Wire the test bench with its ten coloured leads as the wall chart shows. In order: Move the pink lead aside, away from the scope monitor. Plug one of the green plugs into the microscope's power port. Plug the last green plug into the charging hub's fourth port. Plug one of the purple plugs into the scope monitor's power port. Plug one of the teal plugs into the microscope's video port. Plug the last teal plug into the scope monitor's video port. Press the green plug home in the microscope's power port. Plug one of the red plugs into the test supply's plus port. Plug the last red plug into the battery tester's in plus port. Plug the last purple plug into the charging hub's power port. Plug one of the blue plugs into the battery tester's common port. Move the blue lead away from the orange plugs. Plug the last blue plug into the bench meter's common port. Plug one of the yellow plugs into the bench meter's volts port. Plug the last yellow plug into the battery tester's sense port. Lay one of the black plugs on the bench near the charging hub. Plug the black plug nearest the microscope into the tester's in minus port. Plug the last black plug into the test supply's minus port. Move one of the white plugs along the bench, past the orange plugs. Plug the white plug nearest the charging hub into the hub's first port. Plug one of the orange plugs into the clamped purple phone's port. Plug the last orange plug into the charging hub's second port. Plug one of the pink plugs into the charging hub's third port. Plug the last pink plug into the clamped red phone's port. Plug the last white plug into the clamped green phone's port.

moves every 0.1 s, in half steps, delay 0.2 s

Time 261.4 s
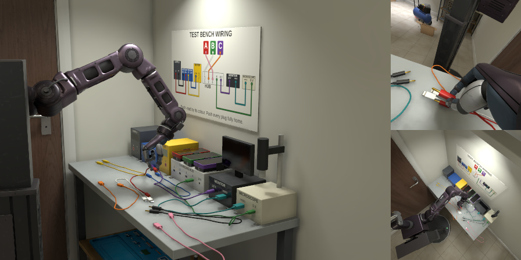C511 R467604624510595471405500469001t513529605i514548606m505538553r491536548l482535543e443511644

hold
hold
B501500500
B509499500
B523496500
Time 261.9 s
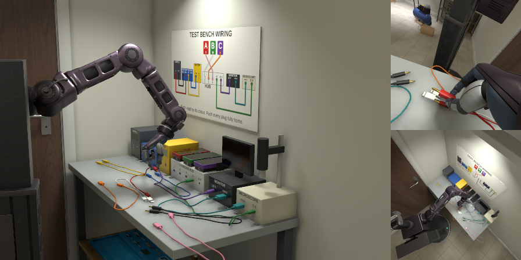C511 R467604624510595471405500469001t513529604i513548606m505538553r492536547l482535543e443512644

B538494500
B549493500
B552493500
B549493500
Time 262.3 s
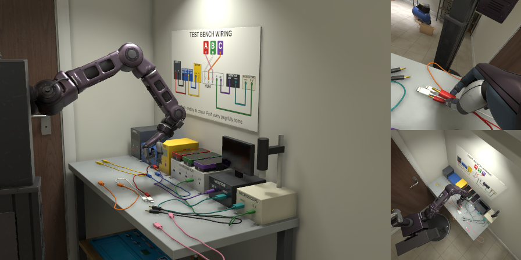C511 R466604632509595471405500469001t513529604i513548606m505538553r492536547l482535543e442512653

B539494500
B524496500
hold
hold
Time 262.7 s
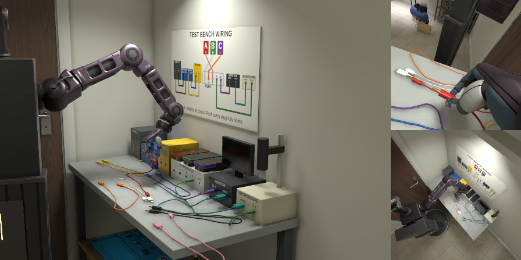C511 R463604654510595470405500469001t513529604i513548606m505538553r492536547l482535543e440512674

hold
hold
hold
hold
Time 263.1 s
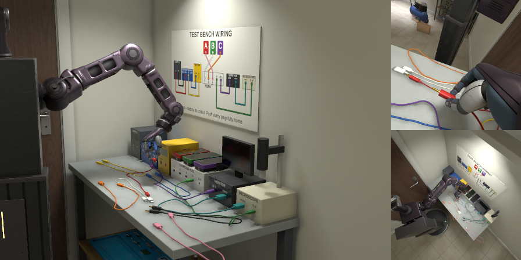C511 R463604655510595471405500469001t513529604i513548606m505538553r492536547l482535543e439512676

Rt502509498m500500501r500500501
R498498498
hold
hold
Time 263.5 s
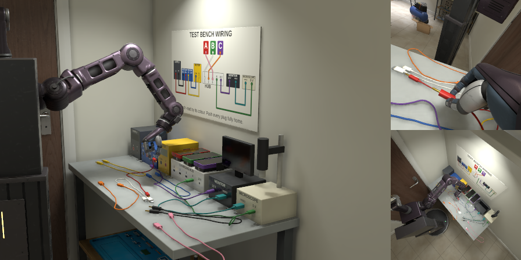C511 R463604656510595471405500469001t513529605i513548606m505538553r492536547l482535543e439512676

R480498528501486496500
R462498553503470493500
R451496569505462491500
R451498569505462493500t500510497i502489496r500500499
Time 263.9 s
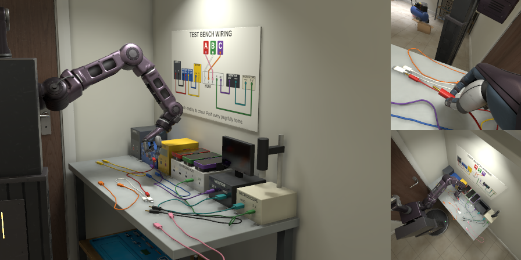C511 R463604656510595471405500468001t515529605i513548606m505538554r492536548l482535543e438511677

R453498569505462493500t500512496i502487495m500500499
R456498566507464493500t500514495i503485494
R455498568507462495500t500516494i503484493e450484529
R454498567507462495500t501517493i503482492
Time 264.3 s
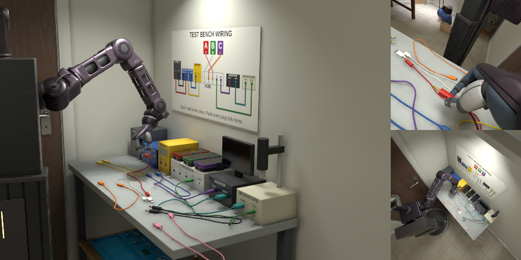C511 R453604672523595479419507442001t515529605i513548606m505538553r492536547l482535543e427506686

R454496567507462495500t501518493i503481491
R454496567509464494500
R454498565510464496500
R456498564510462496500
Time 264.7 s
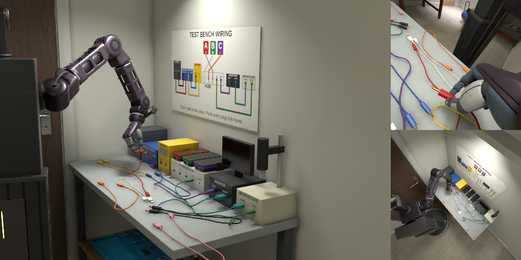C511 R444603686532594491438514423001t514529605i514547605m505538553r492536547l482535543e415503692

R458498564508462499500e441498524
R456498566508464499500e429502526
R456498566510464498500e425506525
R456498566510462498500t500513496i502487495e422508521
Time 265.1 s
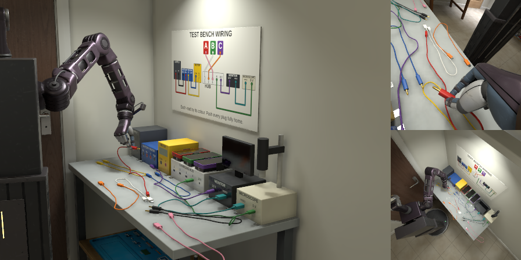C511 R436603699535594504458520411001t514529605i513547605m505538553r492536547l482535543e402501698

R458498564510462498500t500508498i502491497e424510517
R458498564510462500500e425512513
R458496564510462500500e433514509
R458498566510462500500i501491497e442514506
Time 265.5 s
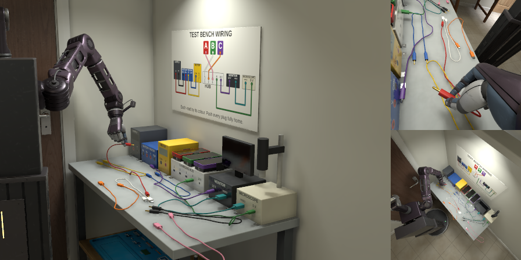C511 R426603715532592521486526404001t514529605i513547605m505538553r492536547l482535543e386503702

R458498566511462502500e450514504
R458498566509462503500e456514503
R458496566509462503500e460514503
R462502565509464503500e468520503
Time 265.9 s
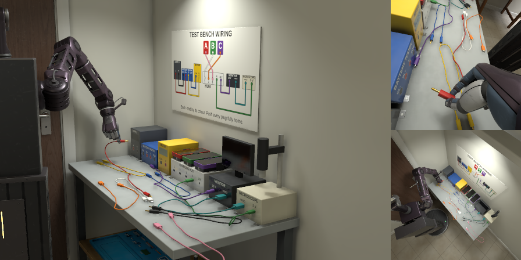C511 R417603729524591534512532406001t513528605i514547606m505538553r492536547l482535543e373506703

R473524565509466505500e482536513
R486552561509470505500t502510497i502490496m500500501e498556523
R505572544e513568528
R518576525502494502500t502512496i501489496e523570527
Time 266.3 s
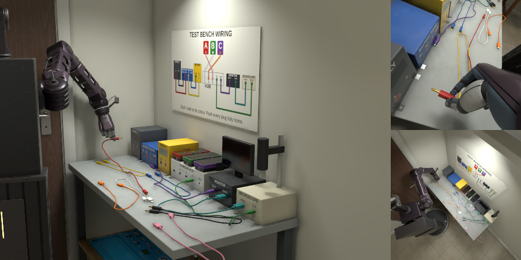C511 R410605743512589544535538414002t513528605i514547606m505538553r492536547l482535543e366511705

R517550507t502514495i501487495m500500499
R508518499502500500500t502516495i502485494
Rt502513496i502486495
Rt502508498i502491497
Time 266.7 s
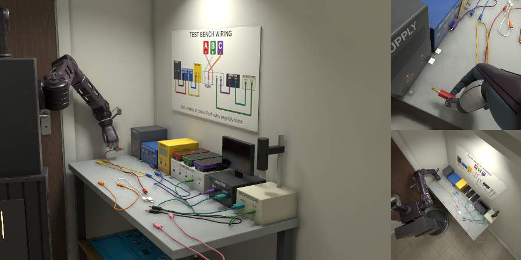C511 R412618750507589546541540418001t513529605i513548605m505538553r492536547l482535543e369524710

hold
Rm500500501
hold
hold
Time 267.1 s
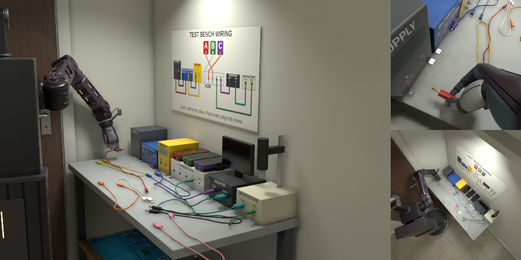C511 R412618750507588547541540418001t514528605i514547606m505538552r492536547l482535543e369524710

R500498498
hold
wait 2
R517502507502496498500
R533504517503492495500
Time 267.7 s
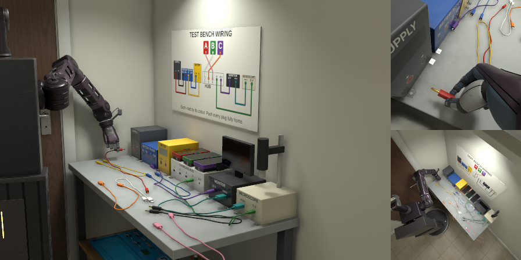C511 R412618750507588547541540418002t514528605i514547606m505538553r492536547l482535543e369524710

R536506518503492495500
R529502513504496497500
R520500511502498498500
R515498508
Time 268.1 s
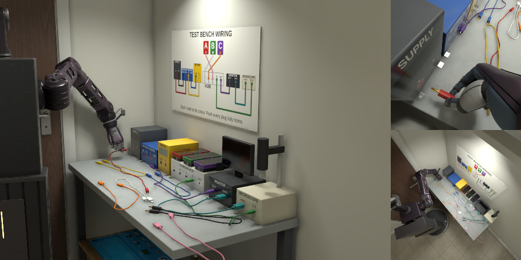C511 R417619753507587548545540420002t514528605i514547606m505538553r492536547l482535543e372527711

R511498506
R511498504
hold
hold
